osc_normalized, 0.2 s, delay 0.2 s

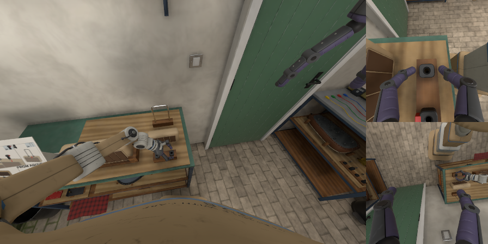R 312 -265 1446, 0 0 -100, 0 100 0, 126, tips 0 -74 146, 0 74 147. L 408 88 858, 11 -56 -82, -98 -20 0, 48, tips 0 32 146, 0 -32 146. Base. Head 2 52. Camera 90 2 1587, 61 2 -79, 3 -100 0

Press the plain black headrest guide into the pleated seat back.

[0.000, 0.000, 0.000, 0.000, 0.000, 0.000, -1.00, 0.000, 0.000, 0.000, 0.000, 0.000, 0.000, 0.000, 0.000, 0.000, 0.000, 0.000, 0.000, 0.62, 0.000, -0.045, 0.000, 0.000, 0.038, 0.000, 0.000, 0.000, 0.000, 0.000, 0.000]
